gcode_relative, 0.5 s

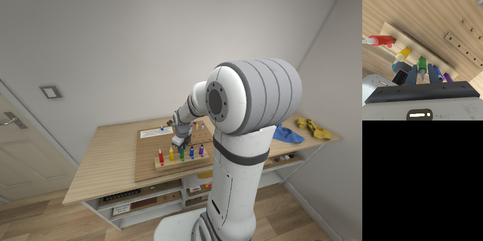R 433 40 135, 1 0 -100, 67 -74 1, 27. Base. Camera 8 133 679, 77 -16 -62, -20 -98 0

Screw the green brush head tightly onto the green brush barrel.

G91 G1 X0.0 Y-0.6 Z0.4 A-0.5 B0.3 C49.3 S0.0
